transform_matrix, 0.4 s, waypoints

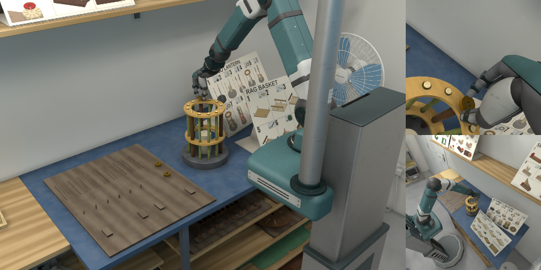R 637 -66 1099, 0 0 -100, 99 -14 0, 9, tips 10 30 125, 19 64 126, 7 44 70. Base. Camera -541 906 1764, 67 -56 -48, -65 -76 -2
matrix: 0.137 0.991 -0.002 0.637 0.991 -0.137 -0.001 -0.066 -0.002 -0.002 -1.000 1.099; gripper: 0.009; thumb: 0.010 0.030 0.125; index: 0.019 0.064 0.126; middle: 0.007 0.044 0.070
base: 0.000 0.000 0.000

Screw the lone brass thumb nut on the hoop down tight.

matrix: 0.137 0.991 -0.003 0.636 0.991 -0.137 -0.001 -0.066 -0.001 -0.003 -1.000 1.098; gripper: 0.014; thumb: 0.015 0.026 0.124; index: 0.015 0.069 0.125; middle: 0.007 0.044 0.069
